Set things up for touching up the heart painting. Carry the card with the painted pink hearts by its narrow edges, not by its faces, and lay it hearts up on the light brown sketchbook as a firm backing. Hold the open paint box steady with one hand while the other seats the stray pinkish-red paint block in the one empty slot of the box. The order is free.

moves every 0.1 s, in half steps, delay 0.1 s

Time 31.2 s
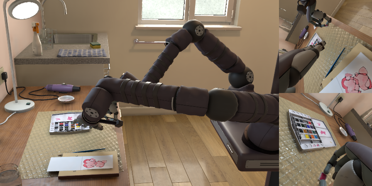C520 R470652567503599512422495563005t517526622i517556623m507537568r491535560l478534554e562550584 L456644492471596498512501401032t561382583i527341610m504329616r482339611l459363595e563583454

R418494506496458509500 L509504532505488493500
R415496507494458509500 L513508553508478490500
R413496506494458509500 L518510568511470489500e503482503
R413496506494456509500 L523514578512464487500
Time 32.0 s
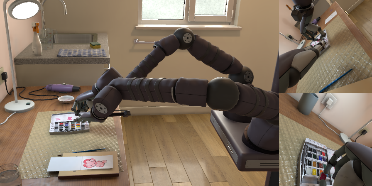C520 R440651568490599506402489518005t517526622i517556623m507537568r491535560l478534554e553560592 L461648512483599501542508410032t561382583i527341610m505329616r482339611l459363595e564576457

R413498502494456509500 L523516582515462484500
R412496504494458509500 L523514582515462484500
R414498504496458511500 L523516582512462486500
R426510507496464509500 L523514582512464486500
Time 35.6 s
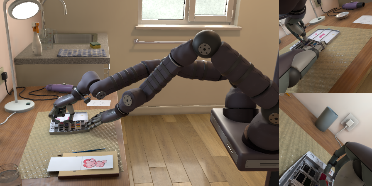C520 R415659569480598501405481474005t516526622i517556623m507537568r491535560l478534554e540595598 L476664564504596527596504472032t561382583i527341610m505329616r482338610l459363595e563551516

hold
hold
R504500500500502500500
R504504500500504500500 L503504499r499501501
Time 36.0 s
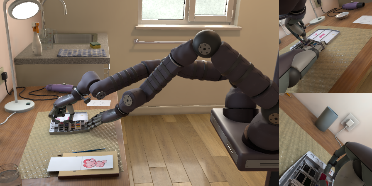C520 R415659569480598501405481474005t516526622i517556623m507537568r491535560l478534554e540595598 L476664564504596527596504472032t561382583i527341610m504329616r482338610l459363595e564551517

R503506499 Lm499502501
R503504499 Lm499502502
R503504499
R504506500 L504504501m499503503r499502502
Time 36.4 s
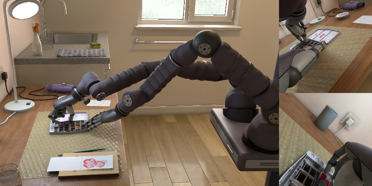C520 R414660569480598501405481476005t516526622i517556622m507537568r491535560l478534554e540595597 L476664564503596527596505472032t561382583i527341610m504329615r482338610l459363595e564551517

Lm499502502r498502502
hold
Lm500503504r499502502
R504502500 L503504499
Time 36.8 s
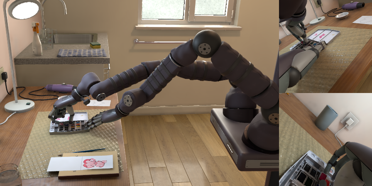C520 R414660569480598501405481476005t516526622i517556622m507537568r491535560l478534554e540596597 L476664564503596527596505472032t561382583i527341610m504329616r482338610l459363595e564551517

Lm500502503
Lr499502502
hold
R504500500 Lm500502502
R504498500501500498500
R504496500
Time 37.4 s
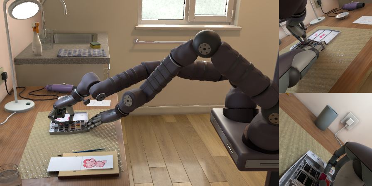C520 R414660569480598501405481476005t516526622i517556622m507537568r491535560l478534554e540596597 L476664564503596527596505472032t561382583i527341610m504329616r482339611l459363595e564551517

R506496500501500498500
R506496500501500496500 Lr498502503
hold
R506500500
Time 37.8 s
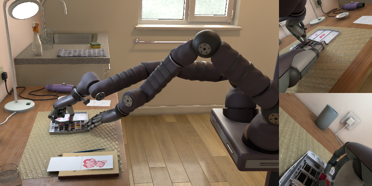C520 R415660569482598502405483476005t516526622i517556622m507537568r491535560l478534554e540597596 L476664564503596527596505472032t561382583i527341610m504330616r482339611l459363595e564551517

R504500501501500498500 Lr499502502
R504502501t500503498i501496499 Lr498501501
hold
Lr499502502
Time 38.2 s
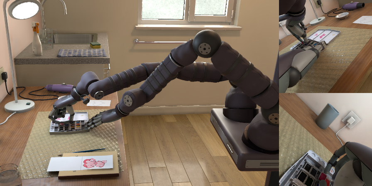C520 R415660569483599502404484476005t516526622i517556622m507537568r491535560l478534554e540598595 L476664564503596527596505472032t561382583i527341610m504330616r482339611l459363595e564551517

Lr499502502
Lm499501502
hold
hold
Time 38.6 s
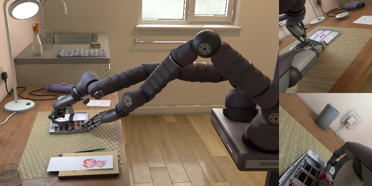C520 R415660569483599502404484476005t516527622i517556623m507537568r491535560l478534554e540599595 L476664564503596527596505472032t561382583i527341610m504329616r482339611l459363595e564551517

Rt500501499i500498499 Lm500503502
Rt500499500i500499500 Lm500503503r498502502
Rt500498500i500502500 Lm500502501
hold
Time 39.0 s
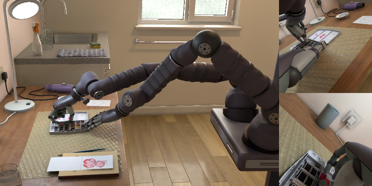C520 R415660569483599502404484476005t516527621i517557623m507537568r491535560l478534554e540599595 L476664564503596527596505472032t561382583i527341610m504330616r482339611l459363595e564551517

R504498500
R504494500
R503484499499500502500 Lm499502503
R504470500496502505500 Lm499501502
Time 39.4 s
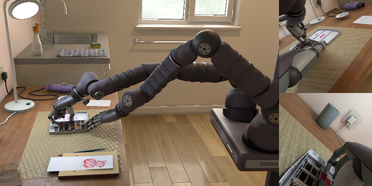C520 R415660569483599502404484476008t516525622i517558623m507537568r491535560l478534554e540599595 L476664564503596527596505472032t561382583i527341610m504330616r482338611l459363595e564551517

R504454500492502510500m500499502r500499502l500499501 Lm500502503r499503503
R506446502487502516500m500499506r500498505l500498505e511424548 Lm500502502
R507456503485502516500i499500500m500499508r500498507l500498506
R507476503m500500507r500499507l500499506
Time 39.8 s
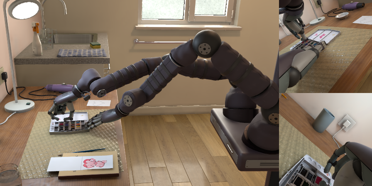C520 R415654569479598499405479477008t516525622i517558623m507536571r491534562l478533555e541590599 L476664564503596527596505472032t561382583i527341610m504329616r482339611l459363595e564551517

Rm500499505r500499505
Rm500500503l500500502
Rm500500502
Rr500500501l500500501
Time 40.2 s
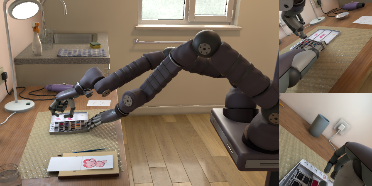C520 R415651569474597495406474479007t516525622i516559623m507535579r491532569l478532562e542585603 L475664564503596527596505472032t561382583i527341610m504330616r482339611l459363595e564551517

Rt504502501i500504502m500500502 Lm500501502
Rt530518503i497525511m499499518r500498509l500499502
Rt551540495i498560510m497534558r499509542l499497517
Rt552560478i506582492m497600557r494560567l491524550 Lm499501501
Rt525568463i510566481m499626519r492616540l481580548 Lm499500500r498502503
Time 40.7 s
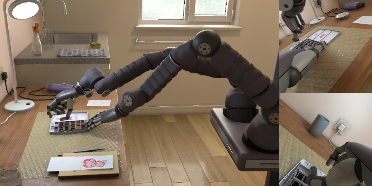C520 R415651569475597495406474479010t558551623i513603636m505548624r490533599l478529574e542585603 L476664564503596527596505472032t561382583i527341610m504329616r482339611l459363595e564551517

Rt494557464i510534482m501594482r492617495l483599517
Rt485532478i507512490l490572487
Rt492510492i502499501m500507494 Lm500502502r498502502
Rt499491508i495477518m499472517r500494505l499503497 Lr498501501
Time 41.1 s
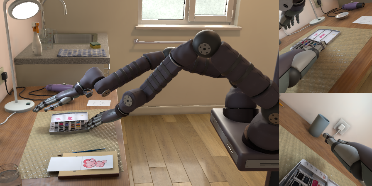C520 R415651569475597495406474479028t565617582i525655615m504664623r482659614l459627604e542585603 L476664564503596527596505472032t561382583i527341610m504328616r482339611l459363595e564551517

Rt495473516i489431532m499413518r503438527l501478512
Rt481457515i491406523m501381475r507386502l511425509 Lr498502502
Rt466448502i496424507m503408441r509390452l518408473 Lr498502502
Rt467457493i501458496m503461444r506439437l516434448
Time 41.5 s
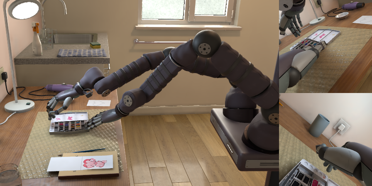C520 R415651569475597495406474479000t552584599i514572647m505553623r487565631l465575618e542585603 L476664564503596527596505472032t561382583i527341610m504329616r482338611l459363595e564551517

Rt478474494i501484496l508478454 Lr498502502
Rt490490496i500492497r500498489
Rt495495497i500495498m500500497r500500493l501500494
R504502500i500497499r500501494 Lm500502502
